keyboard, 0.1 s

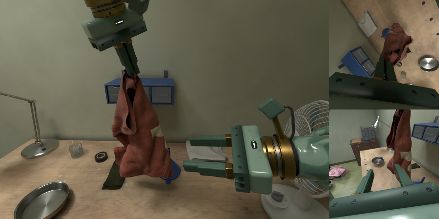R 58 191 239, -90 25 36, 32 -19 93, 55. L -79 42 367, 19 91 37, -75 38 -54, 4. Base. Head 3 22. Camera 1401, 0 37 93, 100 0 0

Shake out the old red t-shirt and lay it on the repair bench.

R> a9 r2 w3 k1 e2 j3 x3 L> a1 f1 w2 k1 q4 l1
